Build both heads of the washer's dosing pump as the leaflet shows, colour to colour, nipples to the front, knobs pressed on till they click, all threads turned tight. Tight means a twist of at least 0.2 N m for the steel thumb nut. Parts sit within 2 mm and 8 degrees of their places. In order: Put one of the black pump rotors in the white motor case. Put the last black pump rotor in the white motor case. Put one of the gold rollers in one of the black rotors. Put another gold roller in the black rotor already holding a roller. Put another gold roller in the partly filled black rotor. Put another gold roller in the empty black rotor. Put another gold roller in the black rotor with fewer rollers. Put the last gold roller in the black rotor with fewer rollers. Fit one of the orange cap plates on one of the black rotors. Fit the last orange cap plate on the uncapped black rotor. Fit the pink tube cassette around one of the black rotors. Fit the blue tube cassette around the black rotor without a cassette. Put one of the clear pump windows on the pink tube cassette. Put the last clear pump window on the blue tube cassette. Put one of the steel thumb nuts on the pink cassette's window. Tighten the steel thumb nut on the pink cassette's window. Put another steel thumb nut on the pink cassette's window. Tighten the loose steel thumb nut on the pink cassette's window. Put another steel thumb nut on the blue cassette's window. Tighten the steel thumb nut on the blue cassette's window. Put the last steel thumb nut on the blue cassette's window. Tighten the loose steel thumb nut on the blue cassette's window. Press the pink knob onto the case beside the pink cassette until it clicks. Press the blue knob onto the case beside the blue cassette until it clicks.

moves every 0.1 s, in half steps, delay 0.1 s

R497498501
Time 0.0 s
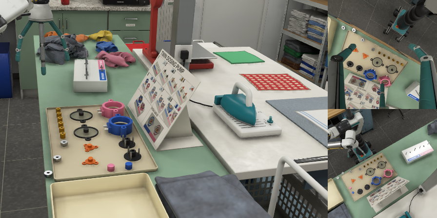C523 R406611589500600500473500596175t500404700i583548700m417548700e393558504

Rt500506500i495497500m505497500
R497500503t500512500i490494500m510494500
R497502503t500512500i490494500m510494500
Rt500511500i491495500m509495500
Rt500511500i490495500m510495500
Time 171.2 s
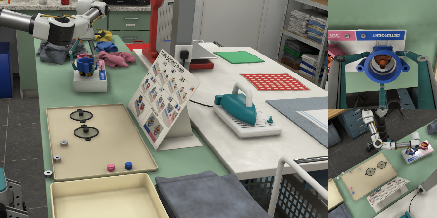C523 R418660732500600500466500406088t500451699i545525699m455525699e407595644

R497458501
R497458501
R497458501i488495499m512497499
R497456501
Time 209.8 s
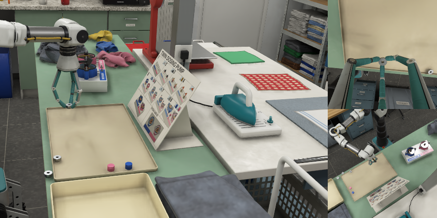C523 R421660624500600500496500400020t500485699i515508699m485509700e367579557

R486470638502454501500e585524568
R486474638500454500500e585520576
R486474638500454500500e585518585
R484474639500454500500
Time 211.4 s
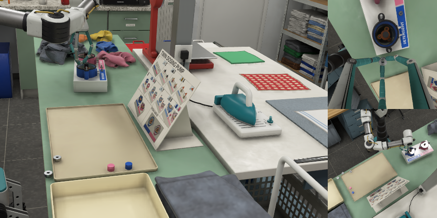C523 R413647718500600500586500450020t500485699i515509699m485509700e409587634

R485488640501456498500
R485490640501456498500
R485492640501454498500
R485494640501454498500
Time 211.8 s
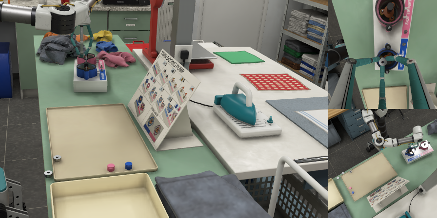C523 R411645742499600500597500474020t500485699i515509699m485509700e407585657

R485494640501454498500
R484498639503454499500
R485500640503454499500
R486506635504454498500t500507498i487495496m515494495
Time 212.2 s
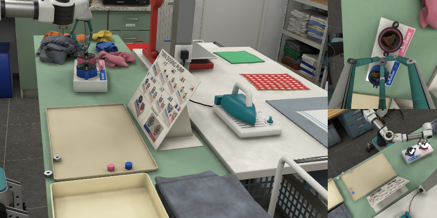C523 R409645765499600499600501501020t500485699i515509699m485509700e399581681

R487514629502454497500
R488522607502454497500
R492528577501454498500
R495526544501464498500
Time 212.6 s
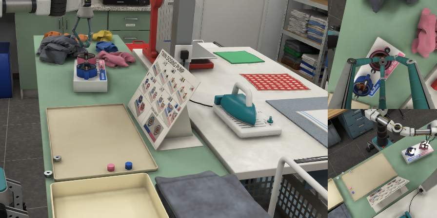C523 R407648786499600499596501528021t500485699i515509699m485509700e384579701

R496516519501478498500
R497506505
hold
hold
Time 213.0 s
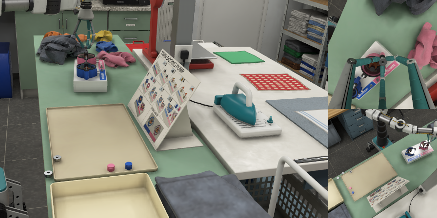C523 R407651790500600500591500541021t500485699i515509699m485509700e382580704

hold
hold
hold
R498498496
hold
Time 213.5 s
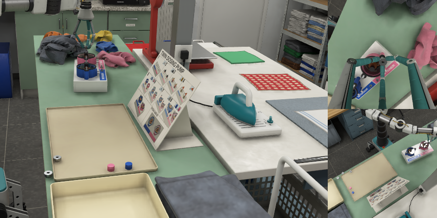C523 R407651790500600500591500540021t500485699i515509699m485509700e382580704

hold
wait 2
R494500499
R492502498
R492508498
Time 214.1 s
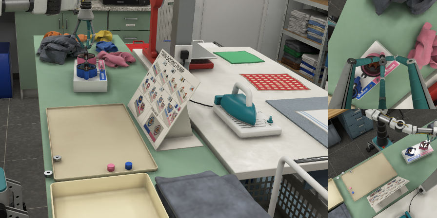C523 R407651790500600500591500540021t500485699i515509699m485509700e382580704

R494510499
R496508500
R498504499
hold
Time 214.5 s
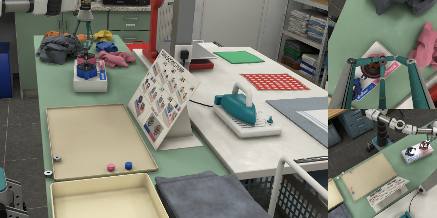C523 R407653790500600500591500540021t500485699i515509699m485509700e382581703

hold
hold
R496504500i485495496m516491494
R496510500500506500500t500508497i484495495
R496510500500544500500
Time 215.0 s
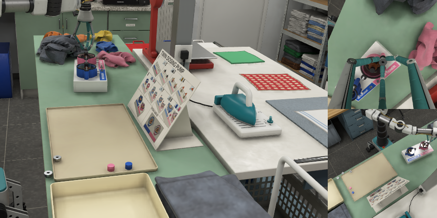C523 R407654790500600500592500540020t500485699i515509700m485509700e382582703

R497504501500588500500m516492494
R498500499500622500500
R498500499500634500500
R498500499500636500500
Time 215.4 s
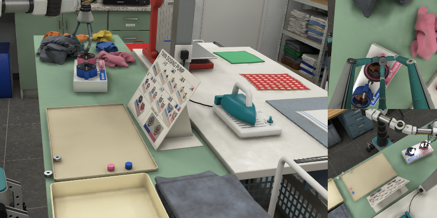C523 R407655790500600500600500492020t500485698i515509700m485509699e382582704

R498500499500638500500
R498500499500638500500
R499500497500638500500
R498500496500638500500
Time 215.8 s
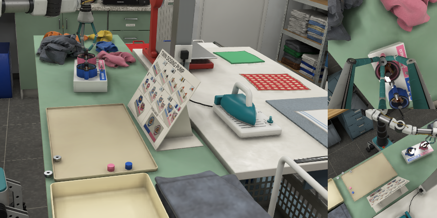C523 R407655790500600500564500423020t500485698i515508700m485509699e382582704

R498500496498638499500
R497500498498638499500
R497500498500638500500
R495500497500638500500
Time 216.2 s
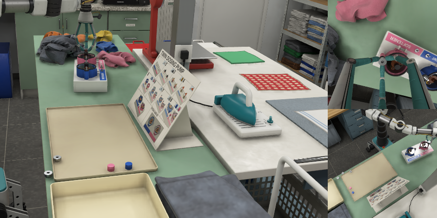C523 R407655790500600500488500401020t500484698i515507699m485508699e382582704

R495500497500638500500
R495500497500638500500
R494500499500638500500
R494500499500638500500
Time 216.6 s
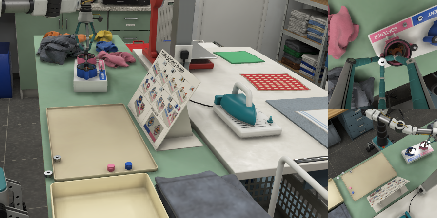C523 R407655790500600500420500440020t500484699i515507699m485508699e382582703

R494500499500638500500
R494500499500638500500
R494500499500638500500
R496500500500638500500e493510505
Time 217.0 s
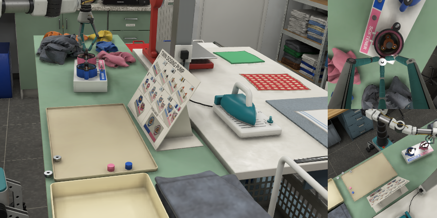C523 R407655790500600500401500516020t500484698i515507699m485508699e382582703

R496500500499638502500
R495500501500638500500
R495500501500638500500
R495500501500638500500
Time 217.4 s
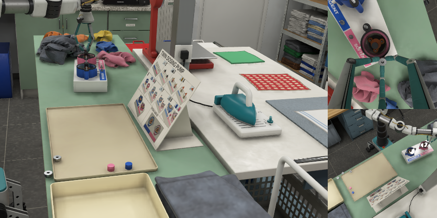C523 R407655790500600500444500583020t500484698i515508699m485508699e382584704

R496500500500630500500
R496500500500592500500
R496498500500550500500
hold
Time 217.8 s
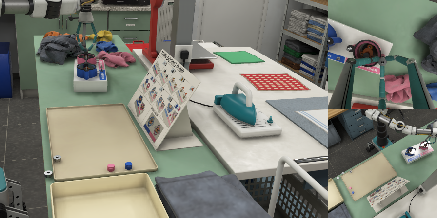C523 R407655790500600500508500600020t500484698i515508699m485508699e382584704

hold
hold
R497500501500492500500t500506498i488497496m512494496
R497500501500478500500t500502500i496499499m504498499
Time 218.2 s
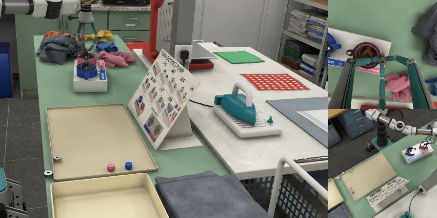C523 R407655790500600500512500599020t500484698i515508699m485508699e382584703

R497500501500442500500t500499500i501500500m499500500
R497498501501404498500t500499500i501500500m499501500
R497498501501378498500t500498500i502501500m499502500
R497498501500368500500t500498500i502501500m499502500
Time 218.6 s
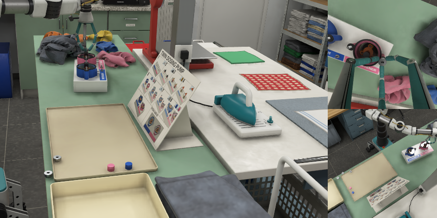C523 R407655790500600500475500597024t500482699i516509699m482508699e382584703

R496498500500366500500t500498500i503501500m498502500
R496498500500366500500i502501500m499501500
R496498500501364498500t500499500i502501500m499501500
R497498501501364498500t500499500i501501500
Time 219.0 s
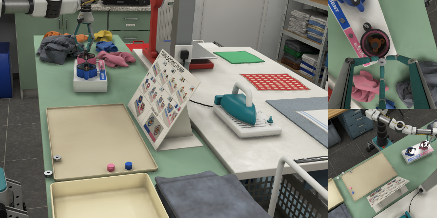C523 R407655790499600500414499551030t500480699i519510700m481511699e382583703

R497498501500364500500t500498500
R497496501500366500500
R496496500500366500500
R497496498501366498500t500499501
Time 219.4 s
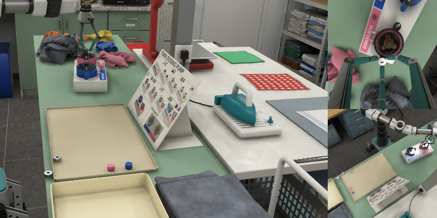C523 R407655790499600500403499475032t500478699i519511700m480511699e382582704

R497498498501364498500
R498498499500364500500
R497498501500364500500
R497496501500366500500
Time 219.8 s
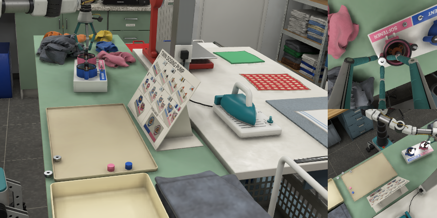C523 R407655790500600500450500413033t500477700i519511700m480511699e382582704

R496496500501366498500
R497496498500366500500
R497498498500366500500
R498498499500364500500
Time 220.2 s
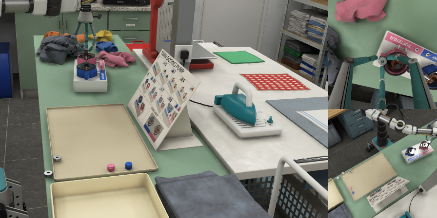C523 R407655790500600500526500403033t500477700i519511700m480511699e382581704

R497498501500364500500
R498498499500364500500
R496498500500366500500
R496498500500366500500
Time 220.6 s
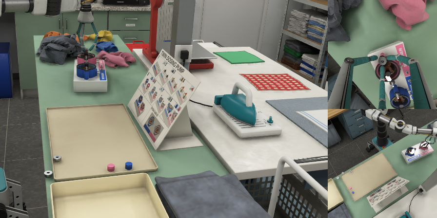C523 R407655790500600500587500451033t500477700i519511700m480511699e382581704

R496498500500366500500
R498498499500364500500
R497498498500364500500
R498498499500372500500
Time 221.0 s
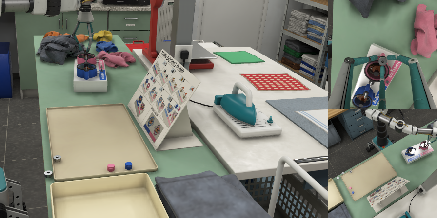C523 R407655790500600500596500527033t500477700i519511700m480511699e382581704

R496496500500410500500
R497496501500452500500
hold
hold
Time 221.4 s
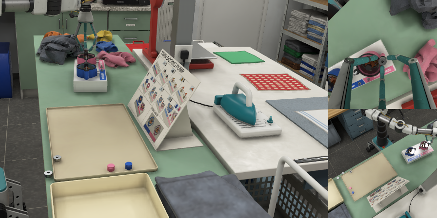C523 R407654790500600500572500570033t500477700i519511700m480511699e382581704

hold
Rt500504500i497499500m503499500
Rt500506500i495498500m504498500
Rt500506500i496497500m504498500
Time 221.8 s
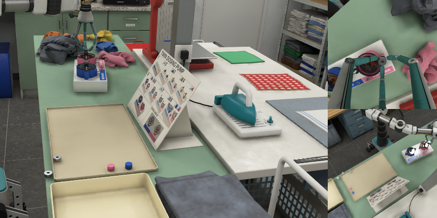C523 R407654790500600500571500570026t500481700i517510700m483510699e382581704

Rt500506500i496497500m504498500
Rt500501500i500499500m504498500
Rt500505498i495497498m505497498
Rt500509497i489494496m510494496
Rt500509497
R497498498500506500500
R497498498500544500500
R497498498500588500500e496510507
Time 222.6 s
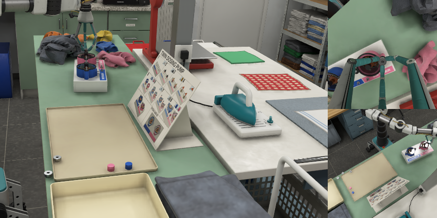C523 R407654790500600500573500569021t500484699i515508699m485509699e382581703

R498498499500620500500
R497498501500632500500
R497498498500636500500i488496496m509492496
R497498498500638500500t500508497
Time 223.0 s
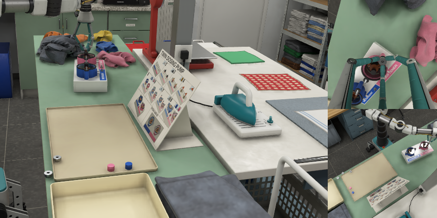C523 R407654790500600500600500509021t500484699i515508699m485510699e382582704

R497498498500638500500i487496496
R497498498500638500500t500509497i486495495m510492496
R497498498498636499500t500510497i485494495m511491496
R497498498498636499500i484494494m512490495
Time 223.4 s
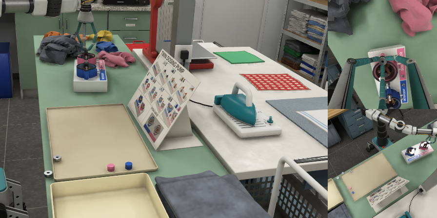C523 R407655790500600500575500434021t500484699i515508699m486509699e382582704

R497498498500636500500t500511497
R495498497500638500500i484495495
R495498497500638500500
R495498497500638500500
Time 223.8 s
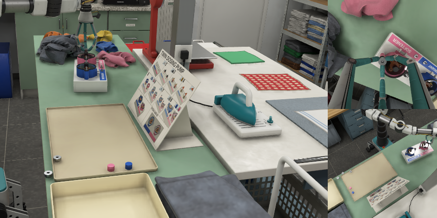C523 R407655790500600500505500400020t500484699i515508699m485508699e382582704

R494498499500636500500
R494498499500636500500
R494498499500636500500
R494498499500638500500
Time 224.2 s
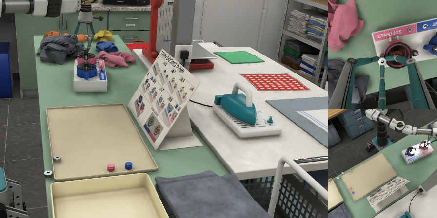C523 R407655790500600500432500427020t500484699i514508699m485508699e382582703

R494498499500638500500
R494498499499638502500
R496498500499636502500
R495498501499636502500
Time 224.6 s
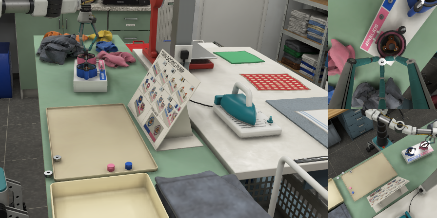C523 R407655790500600500400500498020t500483699i514508699m485508699e382582703

R495498501500636500500
R496498500500638500500
R496498500500638500500
R496498500500638500500e496506507
